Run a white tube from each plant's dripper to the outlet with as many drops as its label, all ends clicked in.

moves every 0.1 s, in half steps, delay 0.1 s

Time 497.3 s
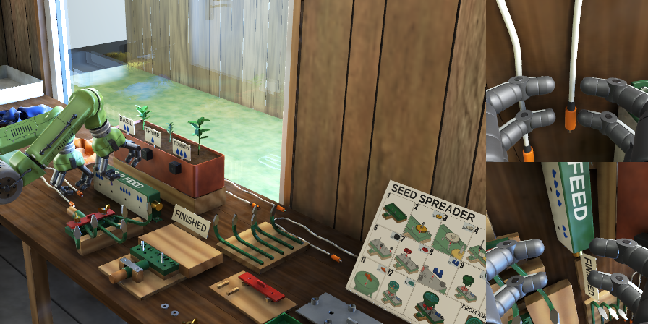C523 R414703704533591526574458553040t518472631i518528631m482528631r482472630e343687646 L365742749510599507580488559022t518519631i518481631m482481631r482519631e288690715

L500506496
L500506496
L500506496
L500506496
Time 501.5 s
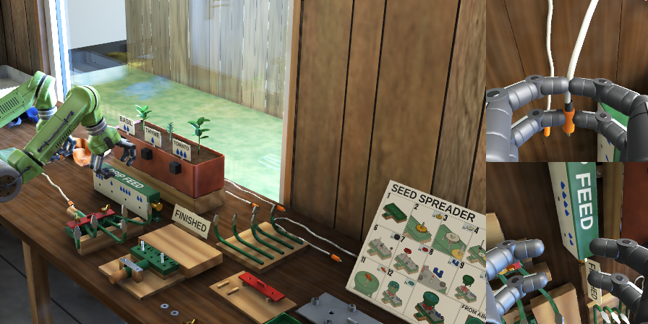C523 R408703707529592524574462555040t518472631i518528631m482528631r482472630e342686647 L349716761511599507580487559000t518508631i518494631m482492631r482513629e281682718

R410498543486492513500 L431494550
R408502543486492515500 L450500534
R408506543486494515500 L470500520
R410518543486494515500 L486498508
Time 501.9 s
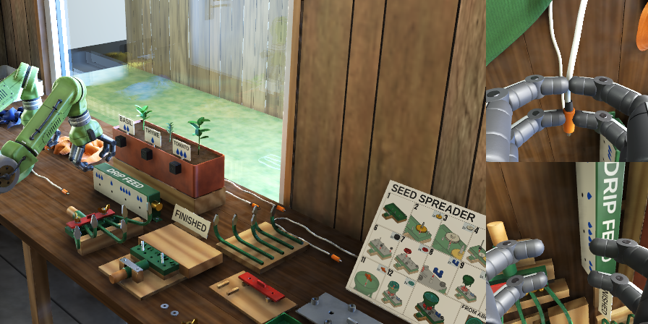C523 R390703716520597516574474562040t518472631i518528631m482528631r482472630e340681651 L335714771510599507580488559000t519508631i518494631m482492631r482513629e275680719

R414532540488492516500e487480522 L495498501502500501500t499476480e500500500
R424550535488492516500e489490519 Le500498500
R436566530488492516500
R456576520489492515500
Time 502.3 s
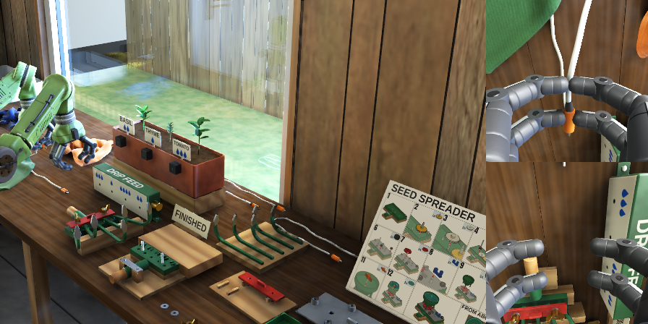C523 R372710725509599506573489567040t518472631i518528631m482528631r482472630e337677656 L333714772510599507580488559000t519508631i518494632m482492631r482513629e275680719

R474574513493494512500
R490560506496496507500
R496544500
R497522498502500501500
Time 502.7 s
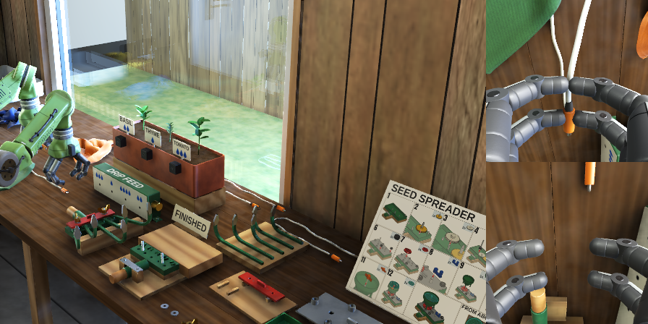C523 R365725728501600500570500571040t518472631i518528631m482528631r482472630e337683659 L333714772510599507580488559000t518508631i518494632m482492631r482513629e275680719

hold
R499498497
hold
hold
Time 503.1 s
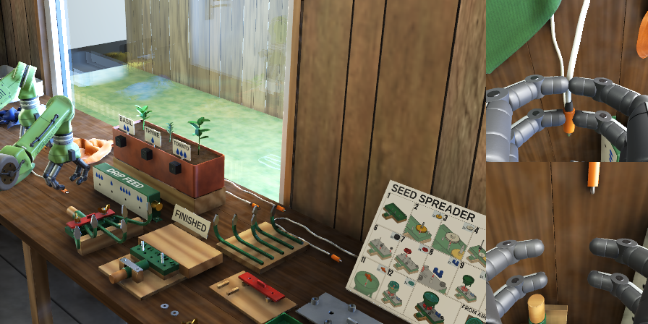C523 R365728728500600500570500571040t518472631i518528631m482528631r482472630e337685659 L333714772510599508580488559000t518508631i518494632m482492631r482513629e275680719

hold
R501500498 L501500498
hold
hold
hold
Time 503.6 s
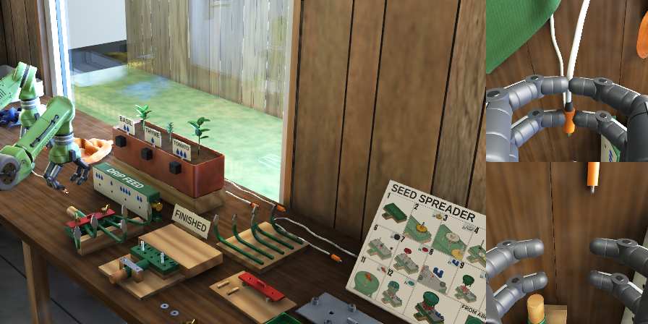C523 R365728728500600500570500571040t518472631i518528631m482528631r482472630e337685659 L334714772510599507580488559000t518508631i518494632m482492631r482513629e275680719

L509496512498490496500
R499498497 L520496525492480493500i500533466
L532498544487468490500
R499500502 L543498557482458487500
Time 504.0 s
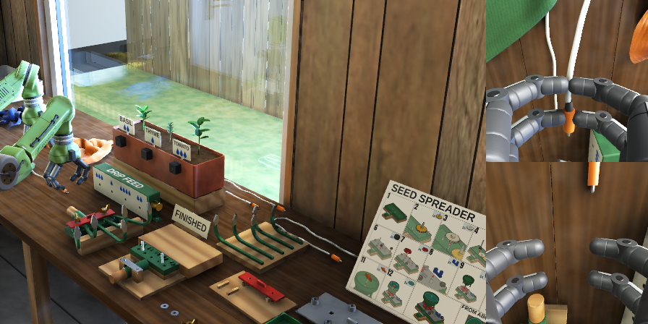C523 R365728728500600500570500571041t518472631i518528631m482528631r482472630e337685659 L337714776512599505573488567000t518508631i518494632m482492631r482513629e277680721

R491500516 L550496569479448485500
R482498531 L554496573476444486500
R470498555 L550496569477448489500
R461498570 L545494558480454491500
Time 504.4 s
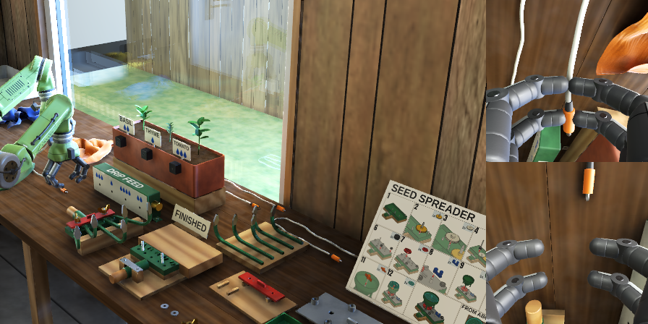C523 R363728733500600500570500571040t518472631i518528631m482528631r482472630e337684661 L348714790521598494543496590000t518508631i518493632m482492631r482513629e286678736

R456498576 L533496542483466493500
R457496574500498500500 L522496526490478494500
R465496560 L509498512496488495500
R475496543
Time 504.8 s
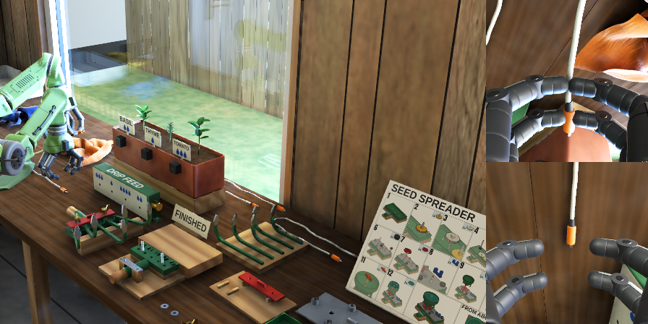C523 R354728749500600499570501572041t518472631i518528631m482528631r482472630e337681674 L354713799527596488523505597000t518508631i518493632m482492631r482513629e292674747

R486498520
hold
hold
hold
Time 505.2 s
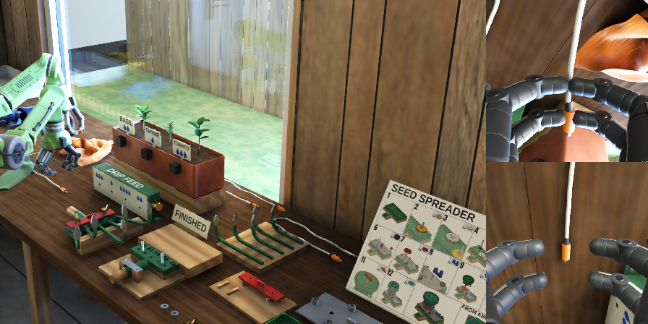C523 R352728754500600499570500572041t518472631i518528631m482528631r482472630e336680679 L354713799528595489522505597000t518508631i518493632m482492631r482513629e292675747

L499498497
hold
R499508497t500506499i500495500m500495500r500505500
R498524499502498501500
R498542499502496501500t500505500i500495500m500495500
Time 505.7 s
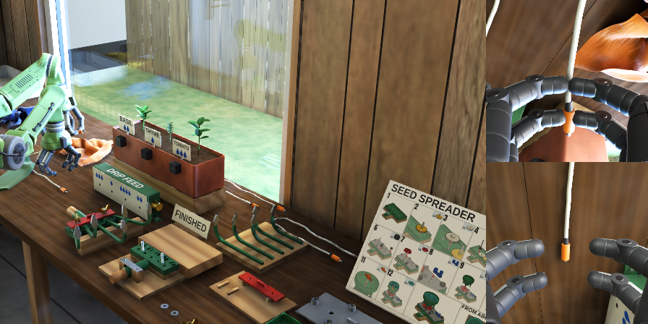C523 R352729754500600499570500572039t518473631i518528631m482528631r482472630e336680679 L354713799528595489522505597000t518508631i518493632m482492631r482513629e292675747

R498554499502494501500i500495500m500495500r500505500
R497554498502494501500i500495500m500495500r500505500
R497540498t500501500
R499528497t500503500
